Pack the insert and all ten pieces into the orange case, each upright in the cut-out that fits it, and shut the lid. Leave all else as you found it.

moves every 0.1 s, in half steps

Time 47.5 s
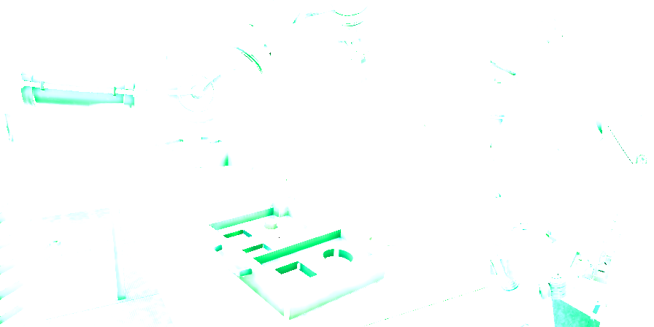C518 R554531474542590506485500599048t515503624i515590625m506543574r490540566l479540560e479531429

hold
hold
R498500499
hold
B503500506
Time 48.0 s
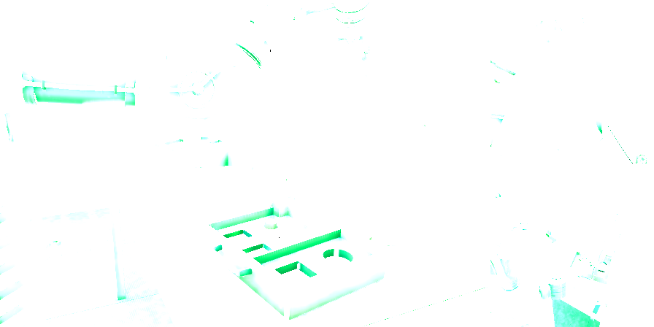C518 R555530474542590506485501599048t515503624i515590625m506543574r490540566l479540560e479531430

B509499520
B517498537
B525497552
B530497563
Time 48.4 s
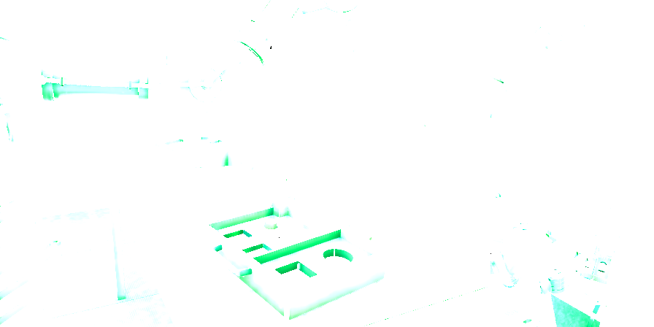C518 R552530497542590510476500597048t515503624i515590625m506543574r490540566l479540560e481531447

B532497568
B531497567
B528497561
B522498549
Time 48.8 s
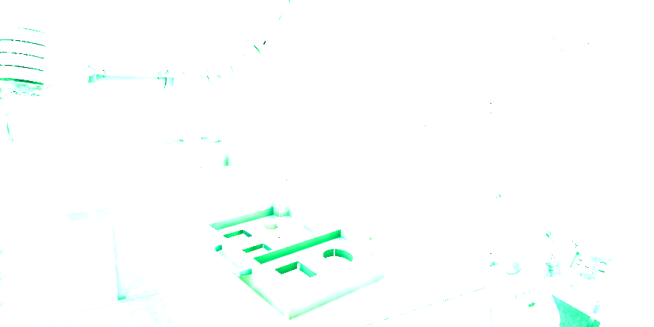C518 R542531546539590517458501591048t515503624i515590625m506543574r490540566l479540560e482531482

B515499534
B507499516
B505498511
B509495522
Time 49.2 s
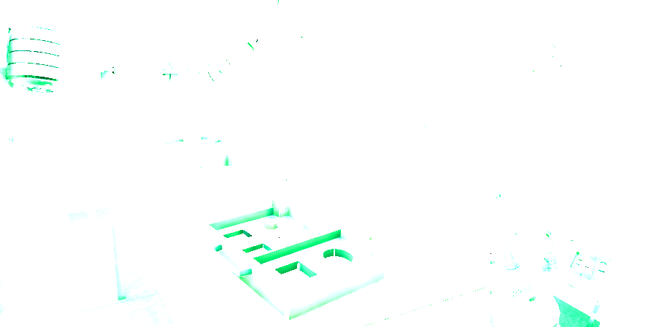C518 R536530562538590520452501588048t515503624i515590625m506543574r490540566l479540560e481531494

B516491540
R497508511500500500500 B523488555
B527487564
B529486569
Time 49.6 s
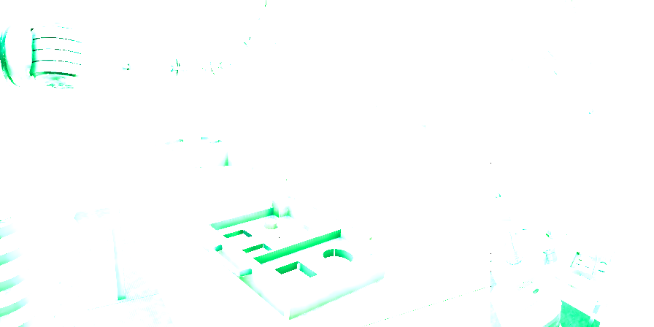C518 R523531594534590526440500580048t515503624i515590625m506543574r490540566l479540560e478531518

R496498499 B527487567
B524488559
B518491545
B512494530
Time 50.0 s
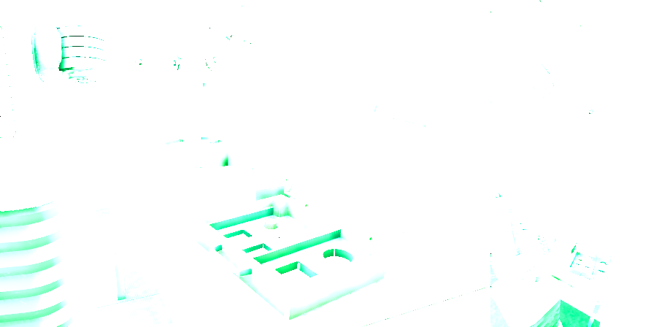C518 R502531630530590531427501568048t515503624i515590625m506543574r490540566l479540560e470531547

hold
hold
hold
hold
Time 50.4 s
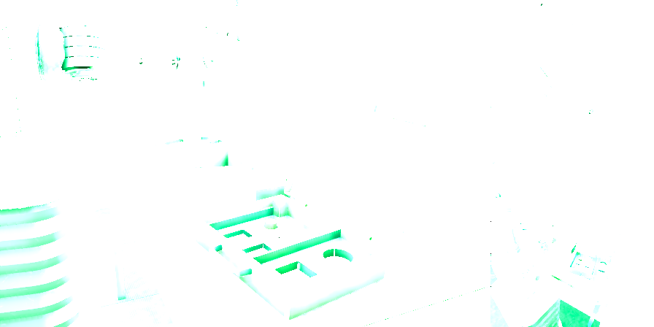C518 R499530632529590532426500567048t515503624i515590625m506543574r490540566l479540560e469531550

hold
hold
hold
R499504496
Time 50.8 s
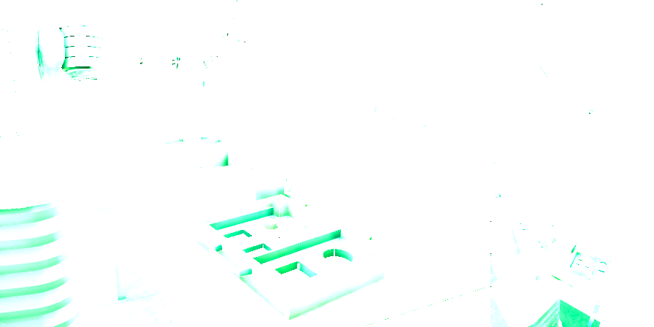C518 R499530633529590532426500567048t515503624i515590625m506543574r490540566l479540560e469531550

R502530491500506500500
R506560486499510502500
R511588480497516503500
R512598478497520505500
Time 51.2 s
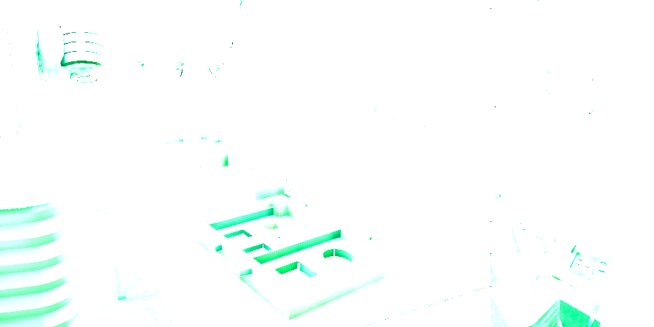C518 R500540631530591529430500572048t515503624i515590625m506543574r490540566l479540560e476539542

R509608474495522505500
R509608474495520505500
R510610476495520505500
R512614476497522505500
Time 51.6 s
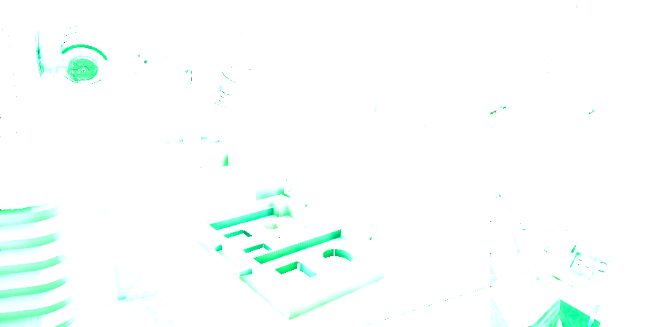C518 R503562626531593521441501581048t515503624i515590625m506543574r490540566l479540560e487543525

R514616475497522505500
R513616473498522507500
R512610476498520507500
R510598478497520505500
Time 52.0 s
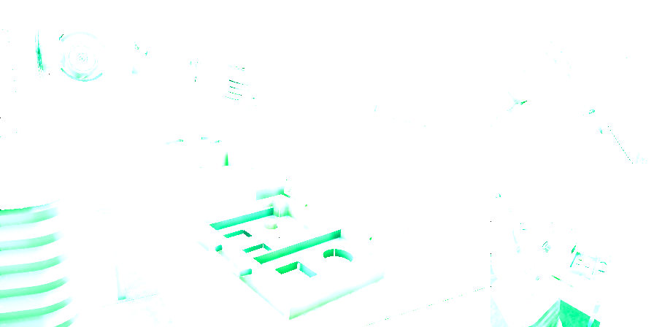C518 R506585621529594515454500589048t515503624i515590625m506543574r490540566l479540560e493541514

R508578483499514502500
R505558488499510502500
R502532493
R499516496500502500500
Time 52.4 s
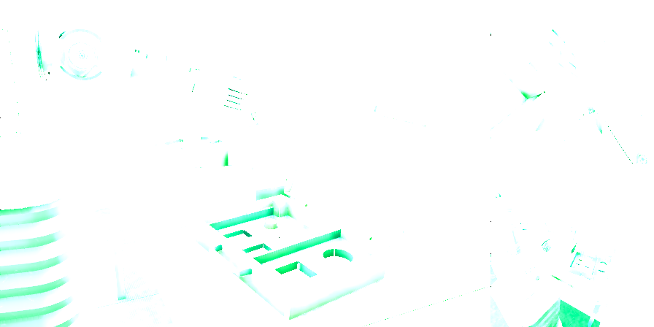C518 R507597619528595512461500592048t515503624i515590625m506543574r490540566l479540560e492546512

hold
R498502499
hold
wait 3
R498498499
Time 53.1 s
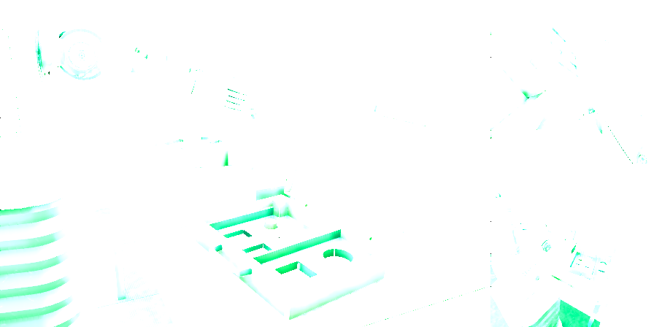C518 R507598619529595512462500592048t515503624i515590625m506543574r490540566l479540560e492547512

hold
hold
hold
R507524502500502500500
R516548506
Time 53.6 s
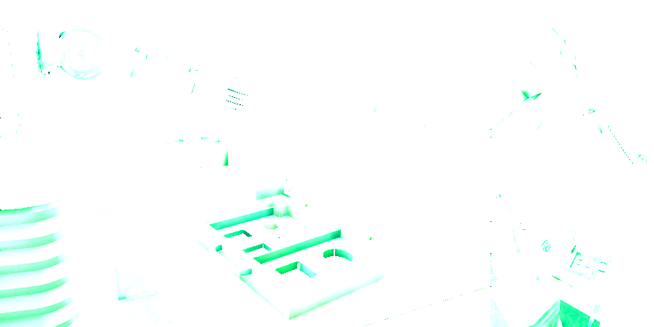C518 R508598619529595512462500592048t515503624i515590625m506543574r490540566l479540560e491548513

R517564510
R517558510
R512546507
R509532502499502498500
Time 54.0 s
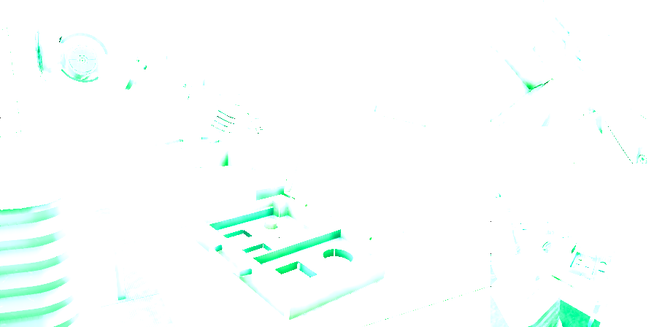C518 R512610621528595512462500593048t515503624i515590625m506543574r490540566l479540560e484559517

R502518501
hold
hold
R499500498
hold
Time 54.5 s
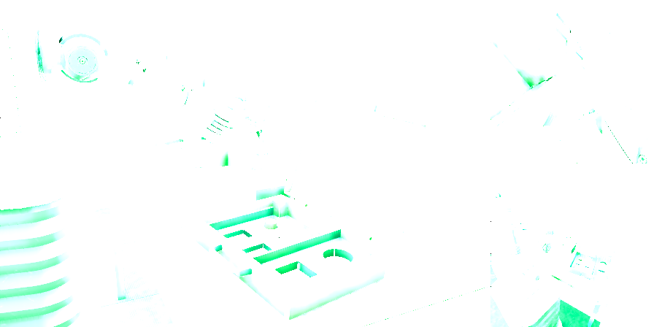C518 R512612621529595511463500593048t515503624i515590625m506543574r490540566l479540560e482561519

Rt500512500i500488500
hold
Rt500512500i500488500
Rt500499500i500499500
Rt501505500i501494500m500500499r500501499l500500499
Rt501512499i502487499m500500497r500500497l500500497
